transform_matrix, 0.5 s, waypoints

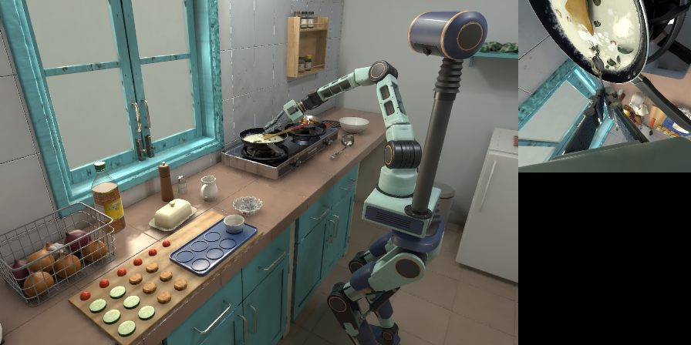R 693 -99 233, 64 53 -55, -71 14 -69, 6. Base. Camera -195 1278 750, 51 -75 -42, -83 -57 0
matrix: 0.288 -0.708 0.644 0.693 -0.835 0.144 0.531 -0.099 -0.469 -0.691 -0.550 0.233; gripper: 0.006
base: 0.000 0.000 0.000

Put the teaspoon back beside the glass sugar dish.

matrix: 0.639 -0.591 0.492 0.635 -0.767 -0.450 0.457 -0.017 -0.049 -0.670 -0.741 0.259; gripper: 0.000
